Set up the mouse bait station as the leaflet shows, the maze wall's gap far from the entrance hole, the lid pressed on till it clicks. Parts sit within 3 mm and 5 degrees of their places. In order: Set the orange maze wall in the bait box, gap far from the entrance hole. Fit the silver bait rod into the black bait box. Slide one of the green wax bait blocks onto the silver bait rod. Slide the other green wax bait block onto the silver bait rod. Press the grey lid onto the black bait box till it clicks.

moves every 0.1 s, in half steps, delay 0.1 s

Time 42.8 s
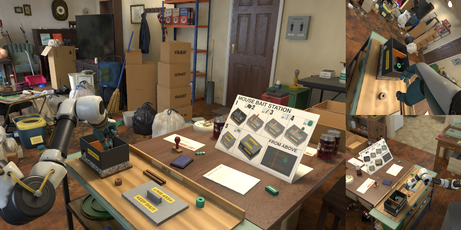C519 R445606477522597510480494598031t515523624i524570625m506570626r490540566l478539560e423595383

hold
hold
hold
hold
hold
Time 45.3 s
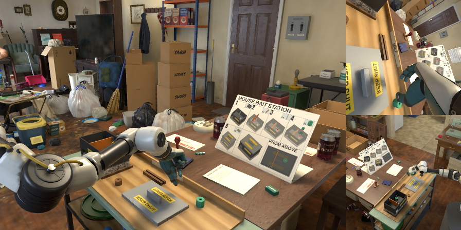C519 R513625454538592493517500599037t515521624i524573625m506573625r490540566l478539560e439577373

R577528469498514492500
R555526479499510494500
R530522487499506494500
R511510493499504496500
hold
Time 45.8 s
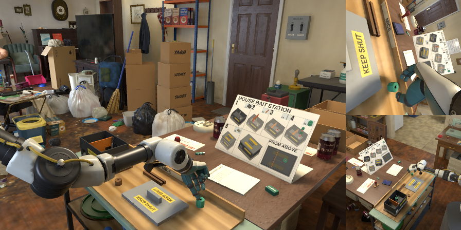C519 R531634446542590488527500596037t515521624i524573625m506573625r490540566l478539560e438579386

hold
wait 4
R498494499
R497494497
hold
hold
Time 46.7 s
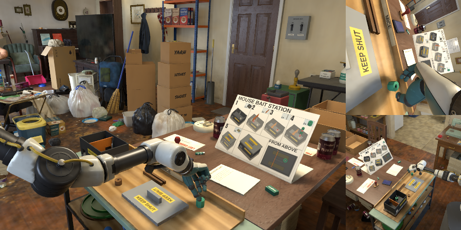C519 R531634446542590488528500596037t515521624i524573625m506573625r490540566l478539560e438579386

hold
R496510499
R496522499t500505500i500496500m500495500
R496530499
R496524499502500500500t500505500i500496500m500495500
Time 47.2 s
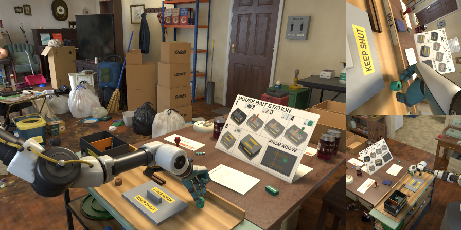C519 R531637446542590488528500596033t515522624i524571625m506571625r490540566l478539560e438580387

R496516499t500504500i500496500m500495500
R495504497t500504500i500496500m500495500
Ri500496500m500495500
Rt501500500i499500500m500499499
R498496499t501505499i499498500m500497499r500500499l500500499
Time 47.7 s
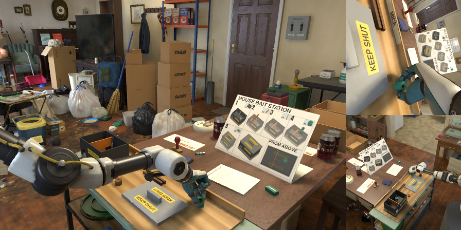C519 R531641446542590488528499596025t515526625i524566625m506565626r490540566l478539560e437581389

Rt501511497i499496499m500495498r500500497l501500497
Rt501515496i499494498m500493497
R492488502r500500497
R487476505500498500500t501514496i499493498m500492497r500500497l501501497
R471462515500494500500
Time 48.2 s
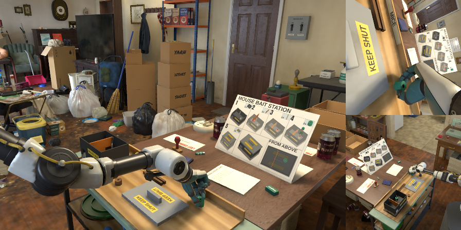C519 R530640446542590488528500596023t515528624i523566625m506565625r490540563l479539557e437581389

R450454531500490500500r500500497
R429452546500486500500r500500497l500500498
R417450557500482500500
R412452560500482500500r500501497l500500498
R410454563500482500500
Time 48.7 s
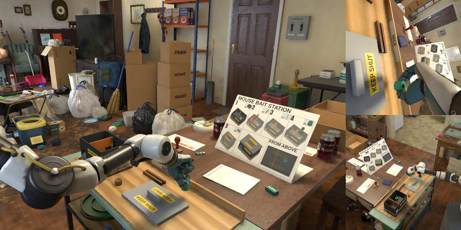C519 R516629457543590493517500599022t515528624i523566625m507565625r490540559l479540553e436582380

R408458563500482500500
R407456566500482502500r500501499l500501499
R405458566500482502500
R407458566500482500500
R409462565500482500500r499501499l500501499
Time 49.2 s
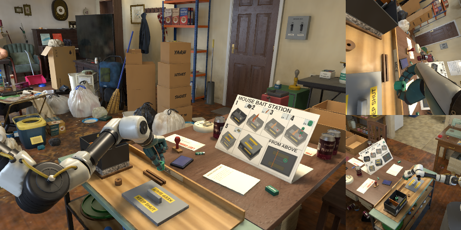C519 R493619473544590500501500600022t515528624i523566625m507565625r490541557l479541551e432587382

R407464566500482500500
R407464566500482502500
R407466566500482502500
R407466566500480500500
R404470564500482500500
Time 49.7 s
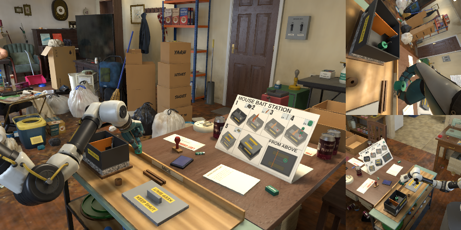C519 R470611490543590507486499599022t515528624i523566625m507565625r490542556l478542551e421596397

R405472566500482500500
R405478566500482500500
R408486563500482500500
R417498557500484500500
R438512542500488500500
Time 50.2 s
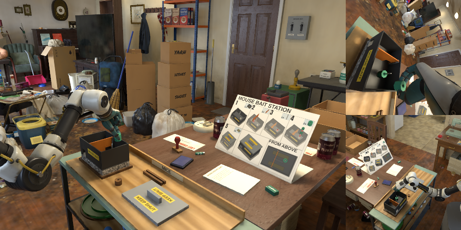C519 R447607507542590513470500595022t515528624i523566625m507565625r490542556l478542551e403600417

R464524523500492500500
R485524508
hold
R498500499t500514497i500494499m499493498r500501500
hold
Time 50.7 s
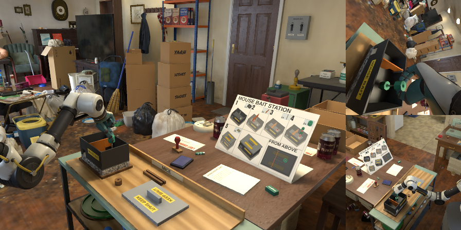C519 R440611512541590515466500594022t515528624i523566625m506565625r490542556l478542551e395601421

hold
hold
hold
R500498500500500502500
R502502500499500504500
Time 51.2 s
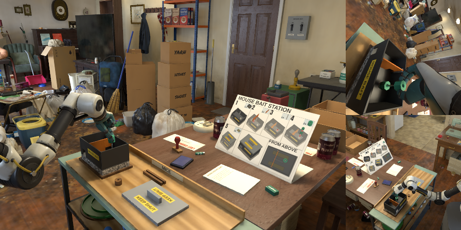C519 R440611511541590515466500594022t514529624i524566625m506565625r490543556l478542551e395601421

R502506500499502504500
R500508498499502504500
R498510499
R498512499
R498522499i499493498
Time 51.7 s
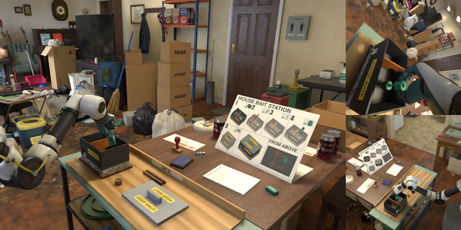C519 R441614511538591514467499594022t514529624i524566625m506565625r490543556l478542551e397601421

R498528499
R498532499
R498528499t501510497i499495498m500495498
R498518499t501503499i500498499m500498499
Rt500499500i500501500m500501500
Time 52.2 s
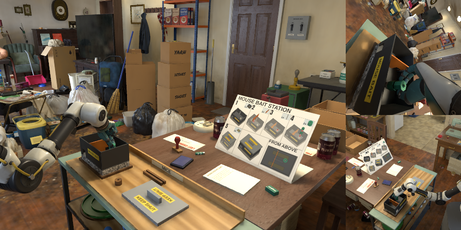C519 R441622511538591514467499594022t514528624i525566625m506565625r490543556l478542551e395602419

Rt500497500i500504500m500504500
Rt500496500i500506500m500506500
Rt501495500i499506500m500507500r500499502l500499504
Ri499503500m500504500r500498506l500499503
Rt501498500r500499504l501498506
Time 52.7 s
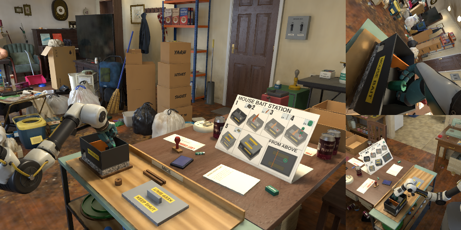C519 R441622511538591514467499594034t514523624i524572625m506571625r490542557l478541552e395602418

R498490499m501500500r500499503l500499503
R498478499r500500502
R498464500l500500502
R498452500r500500502
R498450499r500500502
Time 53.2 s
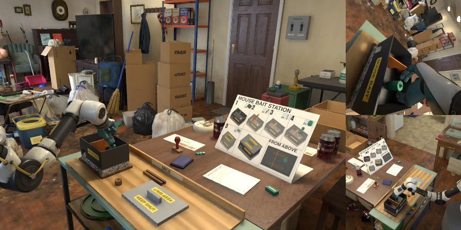C519 R441618512538591514467499594035t515522624i524572625m507572625r490541562l478540557e396602419

R498456499r500500502l501500502
R498472499r500500502
R498484499
Rr500499501
Rr500499501
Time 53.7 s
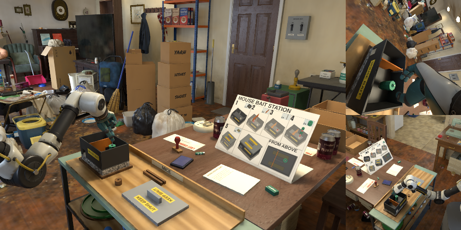C519 R441611511538591514467499594035t515522624i524572625m507572625r490541565l479539559e397600422

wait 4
R498498500
hold
hold
hold
Ri500501501
Rt500492502i500509503m500505501r500499505l500499501
Rt500480502i499520502m499516502r499502527l501496513
Rt500471500i498529499m498524502r496529551l499509538
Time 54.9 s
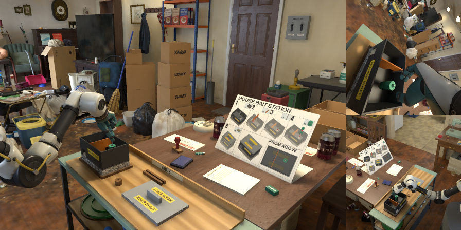C519 R441611512538591514467499594038t515520625i524575626m507573626r490540567l479539560e397600422

Rt501474497i497522497m498527499r497556550l495541547
Ri498514497m498519498r499559529l491562531
Ri499505498m499511498r500541507l491556507
Rr501519498l498531494
Rt500499500r500509498l501512495
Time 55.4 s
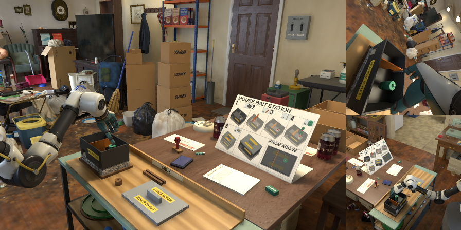C519 R441611512538591514467499594096t515489623i521603625m504604626r488598623l471592608e397600422

hold
R502494493500504502500t500516501i500490500m500489500r500489500l501491504
R512486481501510504500t500512502l500491505
R526484463501518506500t499513501m500489500r500488500l500490505
R542488445502526510500t499511500i500491500m500489500r500489500l500488502
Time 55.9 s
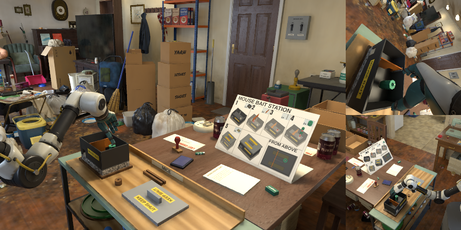C519 R442610510537592513469498595082t516499625i521594626m504598626r488597622l473595607e398600421

R553498432503534512500i500489500m500488500r500489500
R560502426503538514500t500509500i500489500m500488500r500488500l500487501
R560506426503538514500t500509500i500491500m500488500r500488500l500489500
R562506423503538514500t500509500i500489500m500488500r500488500l500488500
R560510424503538514500t500509500i500488500m500487500r500488500l500490500
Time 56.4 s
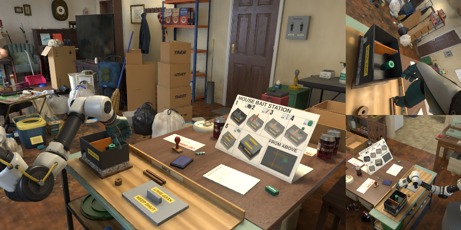C519 R455611494530595506498494600054t515512625i521580626m504581626r488580622l472578609e411601404

R562512423504538516500t500509500i500492500m500492500r500495500l500496500
R562516423504538516500t500510500i500493500m500494500r500495500l500498500
R560516424503538514500t501503499i500496499m500498499r500497500
R558518426503538514500t501512497i500491498m500494499
R558520426503538514500t500502500i500499500m500498500
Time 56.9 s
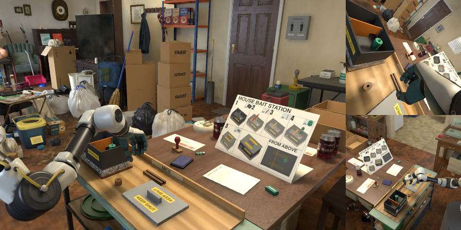C519 R471615474519598501531493595027t515525625i521567626m504568626r488568622l472569609e427592380

R559526428503538514500
R559530428501538514500
R555536431501538514500t500499500m500501500
R549540439503534512500
R536542454502530510500
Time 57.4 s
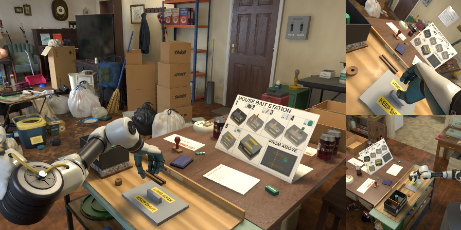C519 R486623456506600499561497579023t515527625i521566626m504566626r488567622l472569609e437576362

R520536473502522508500
R507526488501514506500
hold
hold
hold
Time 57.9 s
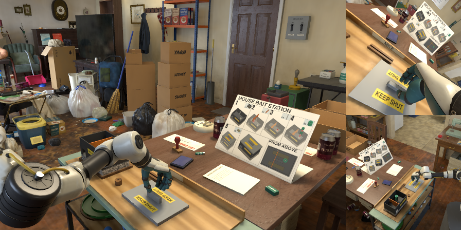C519 R491631450499600500574500568023t515527624i521566626m504566625r488567622l472569609e437576361

R498508500500500498500
R500518500
R498526500
R498524500t500505500i500494500m500495500r500495500l500495500
R498524499
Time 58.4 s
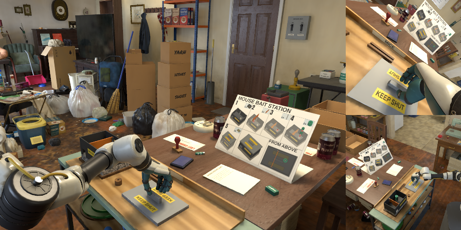C519 R491634450500600500574500568023t515527624i521566626m504566625r488567622l472569609e434580362

R498520500i500494500m500495500r500495500l500495500
R498512500t500504500i500494500m500495500r500494500l500494500
Rt500504500i500494500m500495500r500495500l500494500
R498498499t500499500i500498500m500495500r500494500l500494500
Rt500502500i500496499m500499500r500493500l500493500
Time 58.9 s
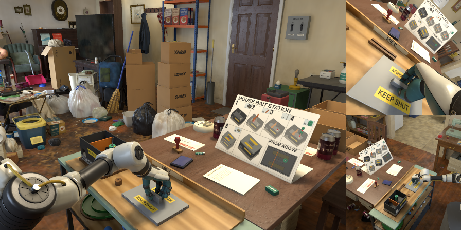C519 R491639450500600500573500568011t515532625i521558626m504559626r488559622l472561609e432584364

Rt501507498i500495498m500499499r500499499
Rt501513497i500494498r500498499
Rt501513496i500494498m500498499r500498499
R498488500t501513496i499493498m500497499r500499499l501499500
R497468503t501512497r500498499
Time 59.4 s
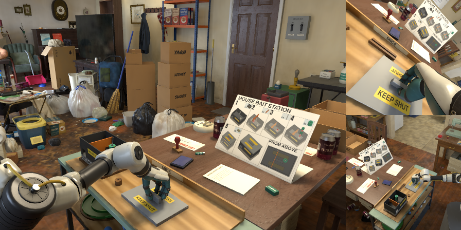C519 R491639450500600500573500568010t515532625i521557626m504558625r487557622l472554609e432584363

R494440508
R485416516r500499500
R472406529
R457406543
R446418556
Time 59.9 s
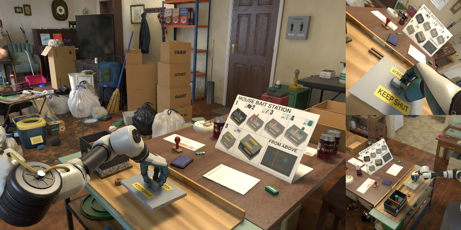C519 R489625453501600500574500568010t515533625i521558626m504558626r487557622l473553609e438575361

R438430566
R432442576
R428452579
R427462581
R425470582
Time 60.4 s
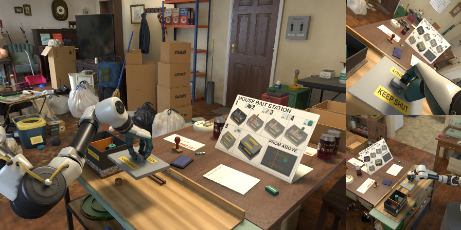C519 R474609469500600500574500568010t515533625i521558626m504558626r487557622l473553609e429590382

R425476580
R423480580t499511497i500491497r501498499
R423484582
R421490583
R421494583
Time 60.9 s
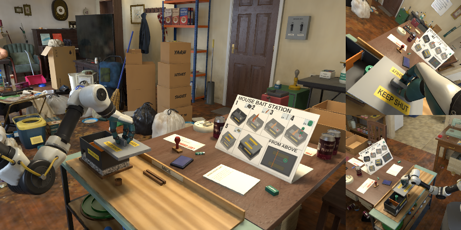C519 R455604490500600500574500568010t515533625i521557626m504558626r488557622l473553609e406600415

R423500582
R425504580
R431508572
R442512559
R460516540
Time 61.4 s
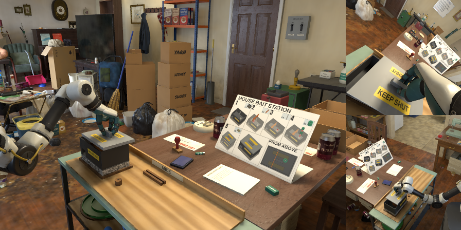C519 R436605511500600500573500568010t515533625i521557626m504557625r488557622l473553609e384596434

R477512522
hold
hold
hold
R498496499t500512496i499492497r500499500
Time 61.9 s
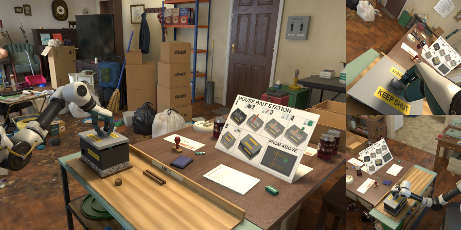C519 R431608516500600500574500568010t515533625i521557626m504557625r488557622l473553609e379594437

hold
R498498499502498500500
R500498500502498501500
R500500500502498501500
R500498500502498501500
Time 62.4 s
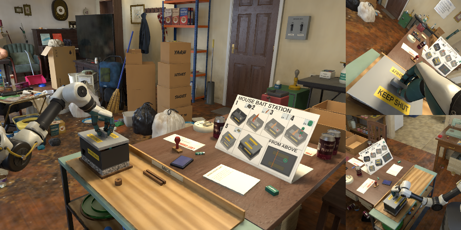C519 R431608517500600501573500568010t515533625i521557626m504557625r488557622l473553609e379595436

R498500499502496501500
R500500498
R498502499502498501500
R498504499
R498506499
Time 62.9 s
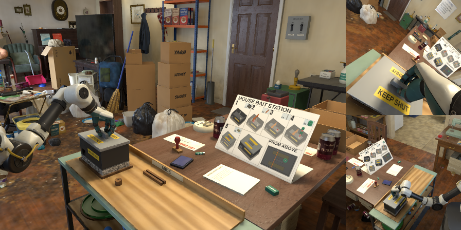C519 R431609517498600502571499570010t515533625i520557626m504557625r488557622l473553609e380595435

R498508499
R498508499
R498508499
hold
hold
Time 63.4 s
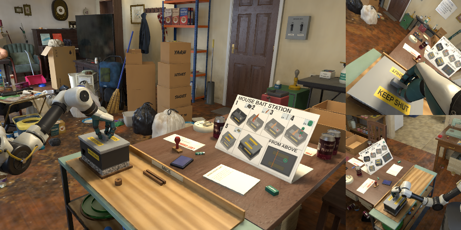C519 R431612517498600503571499570010t515533625i520557626m504557625r488557622l473553609e380596434

R498496499
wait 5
R498498499
R498504499
R498508499
R498512499
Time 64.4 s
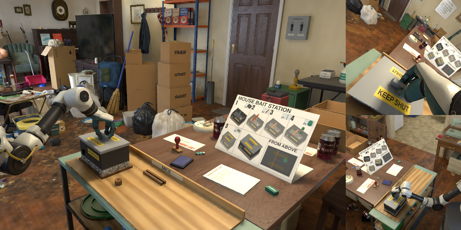C519 R431612517498600503571499570009t515533624i520557626m504557625r488557622l473553609e380596434

R498516499
R498520499
R498524499
R497528497i500494498m500499500r500498499
R497532497t501512497i500493498m500498499
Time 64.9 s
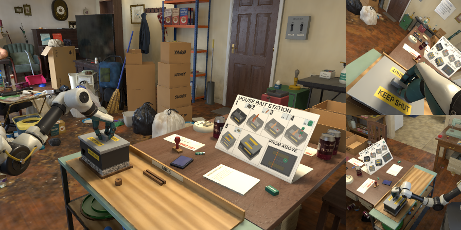C519 R431613517499600504571498570009t515532624i520557626m504557625r488557622l473553609e380596434

R498536499
R498540499
R500500502500500500500
R500500500498500500500
hold
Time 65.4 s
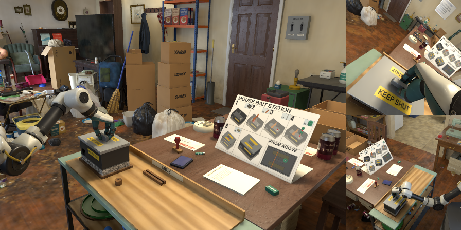C519 R431613517498600504571499570010t515533624i521557626m504558625r488557622l473553609e381597433

hold
hold
hold
R498498499498500499500
R497494497
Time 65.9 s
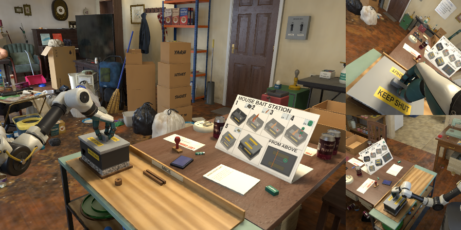C519 R431613517498600504571499570010t515532625i521556626m504557625r488556622l473553609e380597433

R498492499
R498488499500500500500
hold
hold
hold
Rt500506499i500496499m500499500r500499500
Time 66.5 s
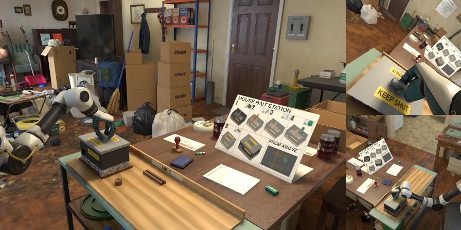C519 R431612517498600503571500570010t515532625i521557626m504557625r488557622l473553609e380596434

R498490499t500499500i500499500m500499500r500499500
R498488499t500498500i500502500m500502500r500502500l500502500
R498488499t500496500i500504500m500504500r500504500l500505500
R498480499t500491499i500512499m500511499r500512500l499514500
R498466499t500483499i500521499m500514500r500516500l500523500
R498444499t500487500i500517499m500513500l500517501
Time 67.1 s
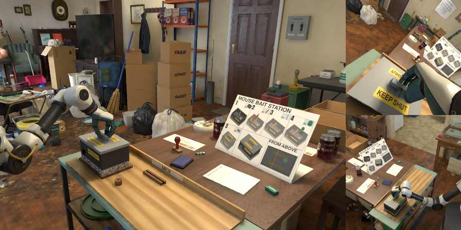C519 R431610516498600503571499570019t515528625i521562626m504562625r487561622l473558610e380596435

R496430499t500493500i500510499m500511500r500510499l501512500
R496422499i500502500r500506499l500506499
R498424499r500504500
R498436499
R498452499
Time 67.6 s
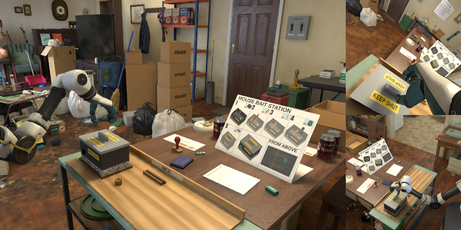C519 R431594517498600503571499570047t515516624i521578626m504578625r487578621l472579609e382590441

R498472499
hold
hold
hold
hold
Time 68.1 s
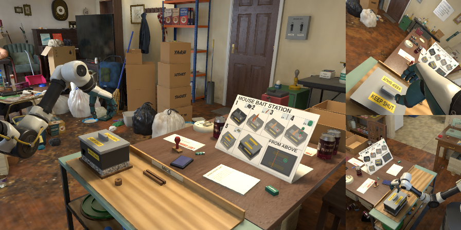C519 R431588517498600503571499570047t515516624i521578626m504578625r487578622l472580609e383587443

hold
hold
hold
hold
hold
